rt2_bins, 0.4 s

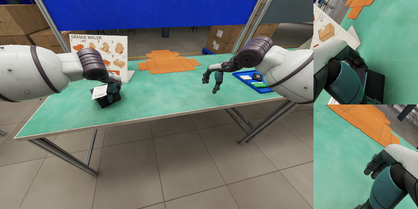R 711 -427 70, 1 -1 -100, 100 0 1, 80, tips 22 8 154, 30 108 155, 6 108 154. L 777 141 42, 7 28 -96, -94 35 3, 84, tips 30 -6 154, 30 -107 155, 8 -115 154. Base. Head -11 45. Camera 259 -16 426, 70 -14 -70, -19 -98 0

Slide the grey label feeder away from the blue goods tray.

0 127 131 128 128 128 128 83 128 128 128 128 128 128 128 128 128 117 100 139 122 129 134 146 130 114 127 128 137 128 128 132 128 128 128 128 128 128
